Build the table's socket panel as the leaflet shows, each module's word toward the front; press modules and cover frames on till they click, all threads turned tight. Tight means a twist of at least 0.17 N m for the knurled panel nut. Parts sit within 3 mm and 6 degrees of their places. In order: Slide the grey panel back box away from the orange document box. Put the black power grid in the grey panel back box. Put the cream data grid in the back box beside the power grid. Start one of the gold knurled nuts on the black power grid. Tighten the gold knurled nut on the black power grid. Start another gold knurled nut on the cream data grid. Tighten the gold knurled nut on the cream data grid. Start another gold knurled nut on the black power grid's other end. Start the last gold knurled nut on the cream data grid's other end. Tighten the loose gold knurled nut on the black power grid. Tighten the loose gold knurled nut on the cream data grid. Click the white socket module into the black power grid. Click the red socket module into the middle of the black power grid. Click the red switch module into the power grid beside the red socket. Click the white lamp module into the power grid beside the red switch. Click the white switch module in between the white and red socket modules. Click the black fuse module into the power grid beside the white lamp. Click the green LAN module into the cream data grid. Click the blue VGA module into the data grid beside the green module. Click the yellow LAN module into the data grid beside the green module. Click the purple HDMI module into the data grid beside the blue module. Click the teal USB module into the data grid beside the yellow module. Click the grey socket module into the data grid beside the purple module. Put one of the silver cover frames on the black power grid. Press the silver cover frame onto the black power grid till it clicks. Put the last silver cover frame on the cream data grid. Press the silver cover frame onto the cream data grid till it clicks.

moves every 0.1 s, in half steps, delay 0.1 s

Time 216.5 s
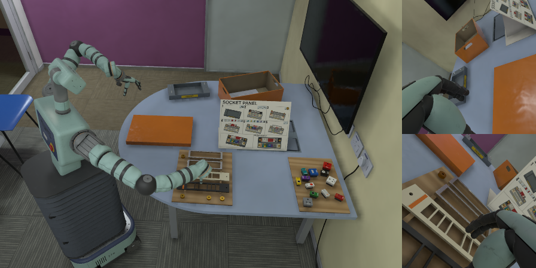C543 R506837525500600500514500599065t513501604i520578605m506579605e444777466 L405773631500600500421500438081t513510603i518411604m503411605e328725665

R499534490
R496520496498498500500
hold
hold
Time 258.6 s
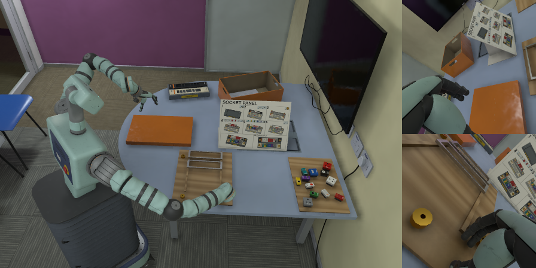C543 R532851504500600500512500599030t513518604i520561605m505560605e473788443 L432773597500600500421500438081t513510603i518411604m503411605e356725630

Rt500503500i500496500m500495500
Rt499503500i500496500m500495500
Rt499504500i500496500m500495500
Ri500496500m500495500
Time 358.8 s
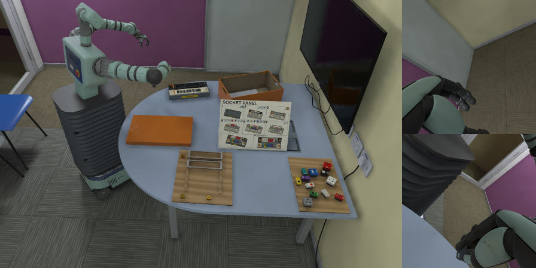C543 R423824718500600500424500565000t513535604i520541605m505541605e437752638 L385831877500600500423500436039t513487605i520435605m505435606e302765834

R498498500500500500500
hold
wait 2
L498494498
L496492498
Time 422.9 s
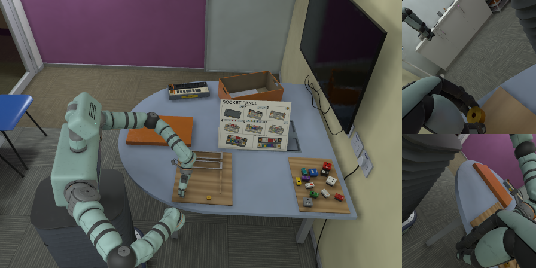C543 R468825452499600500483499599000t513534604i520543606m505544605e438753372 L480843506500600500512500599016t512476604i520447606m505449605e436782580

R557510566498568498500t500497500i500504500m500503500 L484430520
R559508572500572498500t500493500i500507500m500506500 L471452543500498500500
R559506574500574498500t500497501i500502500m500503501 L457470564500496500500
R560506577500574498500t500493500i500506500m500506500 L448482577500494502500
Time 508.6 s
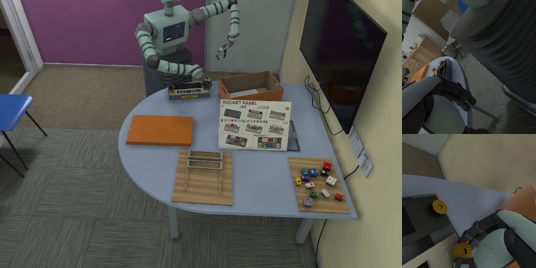C543 R514842739499600499592501539016t512523604i521550606m505552605e425778718 L544824818499600500589500545037t513486604i520436606m505436605e563744889

R496498502500588498500
R496498502500588498500
R496496500500590498500
R496496500498590498500e532532521
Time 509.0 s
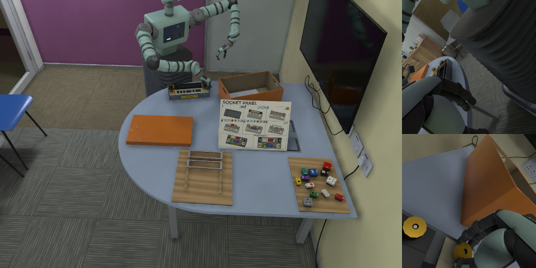C543 R514842739499600500597501475016t510523604i522550606m506553605e424778718 L545824818499600500589500545037t513486604i520436606m505436605e563744889

R498498502498590500500t506518495m499490496
R498498502498590500500
R496496502498590500500e558524538
R496496502498590500500
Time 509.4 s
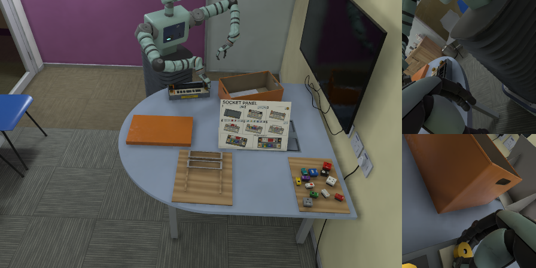C543 R514842739500600500552500415016t512523604i522550606m505553605e435786725 L544824818499600500589500545037t513486604i520436606m505436605e563744889

R498498502498586500500
R498496504498572500500
R498496504498554500500e541498530
R498496504500530500500
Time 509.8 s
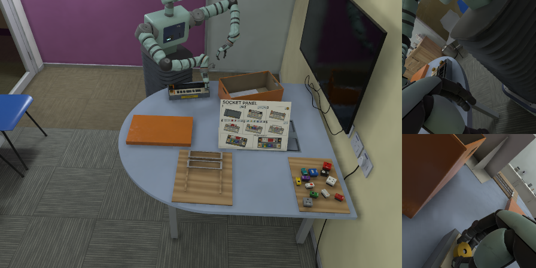C543 R514842739500600500501500400015t513523604i522550606m505552605e445788733 L544824818499600500589500545037t513486604i520436606m505436605e563744889

hold
hold
Rt503515496i497490497m500492497
R498496504500496500500t501506499i499496499m500497499
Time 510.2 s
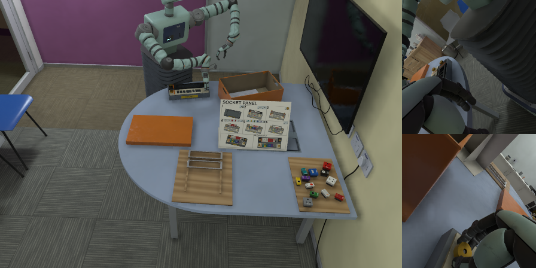C543 R514842739500600500497500400016t513523604i522550606m505553605e446788733 L544824818499600500589500545037t513486604i520436606m505436605e563744889

R498496504500494500500t500499500i500501500m500501500
R498498502500490500500t500499500
R498498502500474500500t500498500i500501500m500501500
R498498502500456500500t500498500i500501500m500502500
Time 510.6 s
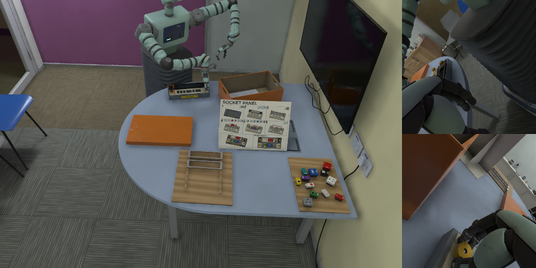C543 R514841739500600500509500400020t513521605i522552606m505555606e444788732 L545824818499600500589500545037t513486604i520436606m505436605e563744889

R498498502500432500500t500495499i500505499m500505499
R498496502500412500500t500491500i500514498m500510499e444484458
R496496500500402500500t500494500i498513499m500508500
R496496500500400500500t500497500i498507499
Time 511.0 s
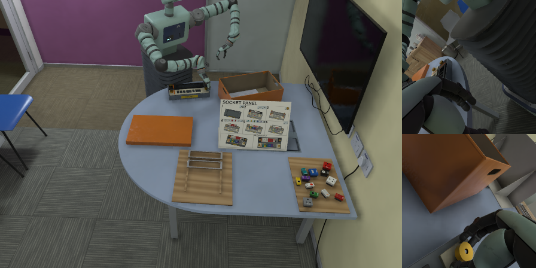C543 R514842739499600499557500418033t513515604i522561605m505562605e436787726 L544824818499600500589500545037t513486604i520436606m505436605e563744889

R496498500502402500500i499501500m500501500e447468464
R498496500502402500500t500501500
R498496500502400500500
R496496500504402500500
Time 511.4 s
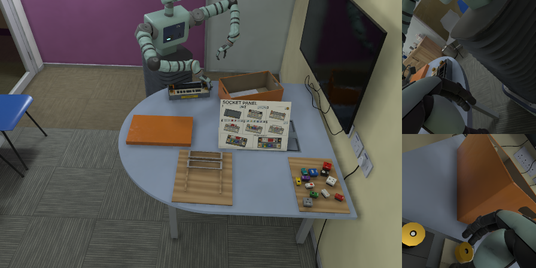C543 R514842739498600499598501479038t513514604i521565605m505564605e425780719 L544824818499600500589500545037t513486604i520436606m505436605e563744889

R498494498504408498500i499499500
R500494496502412498500
R500494498502410500500
R498494502502406500500t500501500m500499500
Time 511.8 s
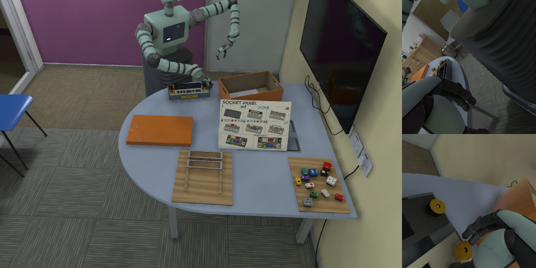C543 R514842739499600498583502555037t513515604i520564605m505564605e427776718 L544824818499600500589500545037t513486604i520436606m505436605e563744889

R498496502502402498500t500505500i500496500m500495500
R498496502502400500500
R496496504502414502500t500504500i500496500m500495500
R498496504500436502500t500504500i500496500m500495500
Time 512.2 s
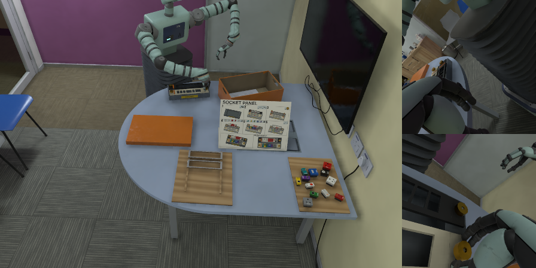C543 R514842739500600500534500594029t513519604i520561605m505560605e436781724 L544824818500600500589500545037t513486604i520436606m505436605e563744889

R498496502500464500500t500504500i500496500m500495500
Rt500504500i500496500m500495500
R496496500498502502500t500499500i500496500m500495500
R496496500498506502500i500496500m500495500
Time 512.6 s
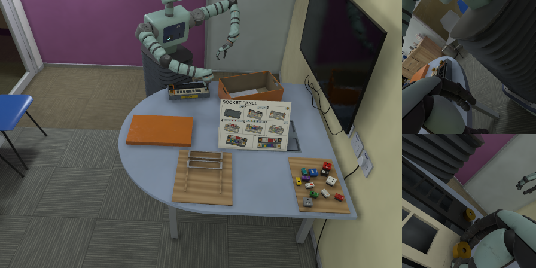C543 R514842739500600500513500599021t513521605i520556605m505554605e445781729 L544824818499600500589500545037t513486604i520436606m505436605e563744889

R496496502500518500500i500496500m500500499
R496498500500534500500t500506499i500499500m500497499
R496498498500556500500t501514497i499496499m500495498e453496469
R496498500500576500500t502520494i499493497m500491496
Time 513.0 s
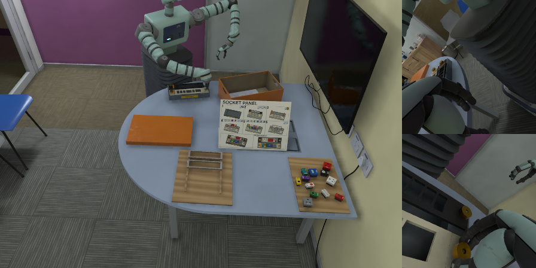C543 R514842739500600499538501592018t512522604i520554605m505552605e438781725 L545824818499600500589501545037t513486604i520436606m505436605e563744889

R496496500500586498500i499491497
R496496500500588498500t503518495i499491497m499490496
R498498502500586498500e468456475
R498496502500584498500
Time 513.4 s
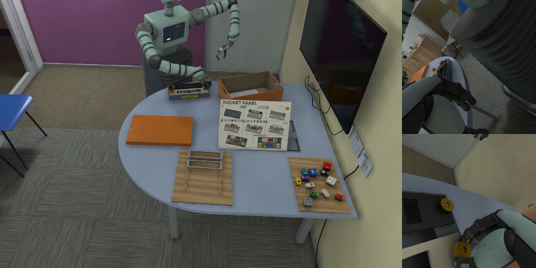C543 R514842739499600499586501550016t512524604i520553605m505551605e427775718 L544824818499600500589500545037t513486604i520436606m505436605e563744889

R496498504502580498500e489476491
R495498506502580498500e486522499
R498498504500584498500
R498496502500588498500t506518494
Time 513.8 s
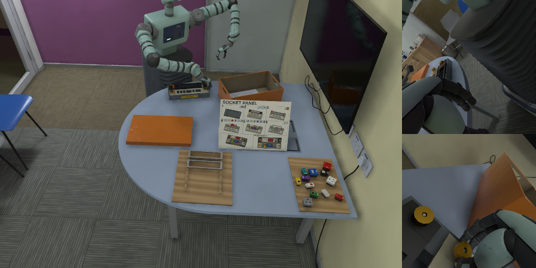C543 R514842739499600500600501499016t510524604i520553605m505552605e425773716 L545824818499600500589500545037t513486604i520436606m505436605e563744889

R498496502498590498500
R500496504498590498500
R500496504498590498500
R500496502498590500500e557522536
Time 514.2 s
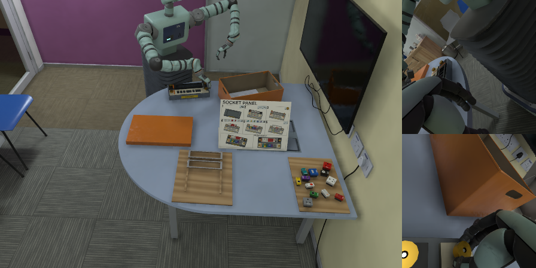C543 R514842739500600500578500437016t512524604i520553605m505552605e428781720 L544824818500600500589500545037t513486604i520436606m505436605e563744889

R500496502500590500500
R500496502498588500500
R500496502498580500500
R502496502498562500500e548500537
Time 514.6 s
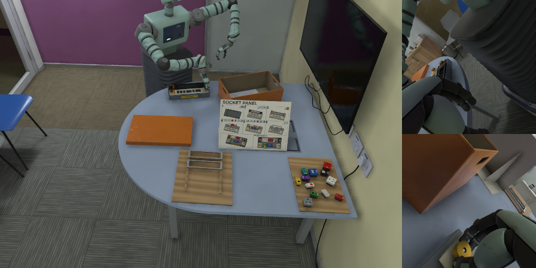C543 R514842739500600500523500403016t512524604i520553605m505551605e440786728 L544824818500600500589500545037t513486604i520436606m505436605e563744889

R502496502498542502500
R500496502
hold
hold
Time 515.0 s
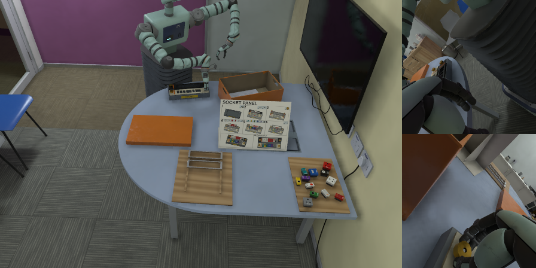C543 R514842739500600500497500400016t511524604i520553605m505552605e447786733 L544824818499600500589500545037t513486604i520436606m505436605e563744889

Rt503510498i499495499m500495498
R500496502500496498500t500501500i500499500m500499500
R500496500500494498500t500499500i500501500m500501500
R500498500500490500500t500499500i500501500m500501500
R500498502500474500500t501499500i500502500m500502500
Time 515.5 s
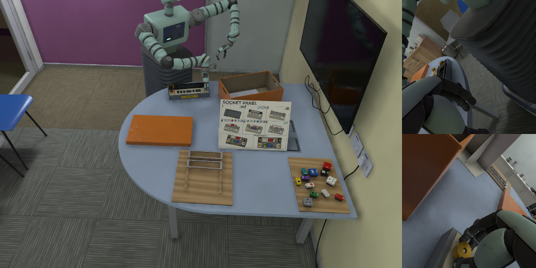C543 R514842739500600500501500400019t511522604i520554605m505553606e446786733 L544824818499600500589500545037t513486604i520436606m505436605e563744889

R498496502500454500500t501498500i500503500m500502500
R498496502500432500500t501492500i500508500m500509500
R498498502500412500500m501511499
R496498500500402500500t501495500i500506500m501508499e438478455
